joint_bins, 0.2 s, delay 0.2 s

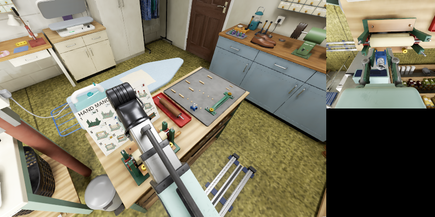R joints -86 112 54 54 0 -112 -6, 91 524 268, 1 0 -100, 100 2 1, 30. Torso joints 642. Base. Head 50 50. Camera 4 229 778, 41 49 -77, 77 -64 0

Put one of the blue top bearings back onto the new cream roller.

121 124 126 126 128 132 135 25 128 128 128 128 128 128
